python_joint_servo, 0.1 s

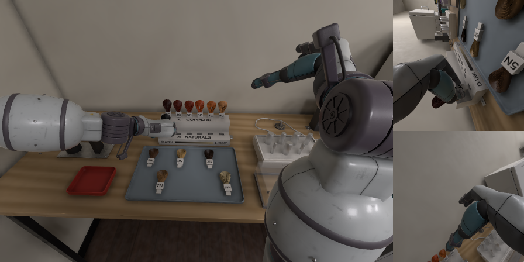R joints 61 -12 -17 139 -7 -89 60, 673 25 402, 62 68 -39, 79 -52 33, 119, tips 21 -14 152, 30 130 154, 6 130 155. L joints -46 98 52 123 3 -23 18, 710 398 76, 76 34 -56, -42 91 -2, 8, tips 23 -37 154, 24 -77 155, 9 -55 82. Torso joints 400. Camera 226 36 541, 70 32 -63, 42 -91 0
right.servo_j([1.072, -0.208, -0.292, 2.420, -0.123, -1.545, 1.044])
right.gripper.move(0.119)
right.move_thumb(0.021, -0.014, 0.152)
right.move_index(0.030, 0.130, 0.154)
right.move_middle(0.006, 0.130, 0.155)
left.servo_j([-0.798, 1.713, 0.902, 2.138, 0.055, -0.399, 0.313])
left.gripper.move(0.008)
left.move_thumb(0.023, -0.037, 0.154)
left.move_index(0.024, -0.077, 0.155)
left.move_middle(0.009, -0.055, 0.082)
torso.move(0.400)

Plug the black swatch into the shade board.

left.servo_j([-0.791, 1.712, 0.900, 2.142, 0.065, -0.405, 0.305])
left.gripper.move(0.000)
left.move_thumb(0.024, -0.042, 0.153)
left.move_index(0.025, -0.073, 0.154)
left.move_middle(0.009, -0.055, 0.083)
